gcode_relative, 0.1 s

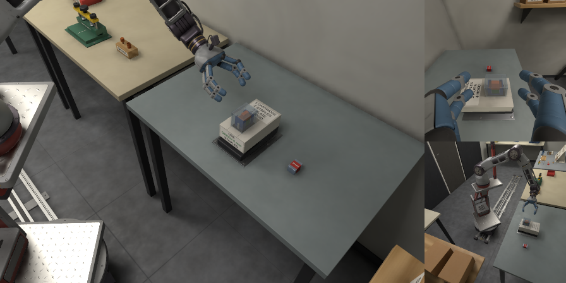R 767 223 214, 60 -66 -45, -74 -68 0, 86, tips 18 -51 146, 18 51 147, -18 51 146, -18 -51 147. Base. Camera 682 -541 829, 2 66 -75, 100 -3 0

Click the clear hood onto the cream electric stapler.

M2
